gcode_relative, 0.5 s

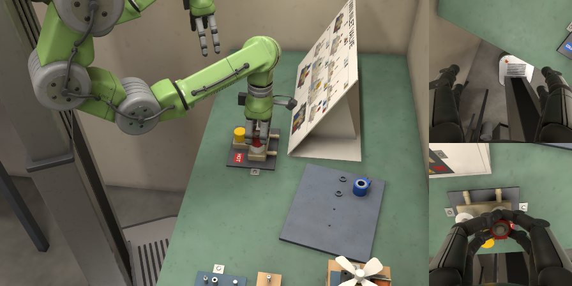R 396 -139 76, -5 0 -100, -47 -88 2, 0, tips 19 -3 141, 18 7 142, -18 15 145, -18 -15 144. L 347 206 190, 0 0 -100, 0 -100 0, 126, tips 18 74 147, 18 -74 147, -18 -74 147, -18 74 147. Base. Camera 136 -987 908, 12 72 -69, 96 -25 -9

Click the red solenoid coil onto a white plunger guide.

T1 G91 G1 X1.4 Y0.1 Z10.0 A0.0 B0.1 C0.0 S0.5
T1 M100 (thumb) -0.1 -1.1 1.3
T1 M100 (index) 0.0 2.2 2.6
T1 M100 (middle) 0.0 2.6 2.6
T1 M100 (ring) 0.0 -2.7 2.0
T2 G91 G1 X1.4 Y-0.2 Z-0.5 A0.0 B0.1 C0.0 S126.1
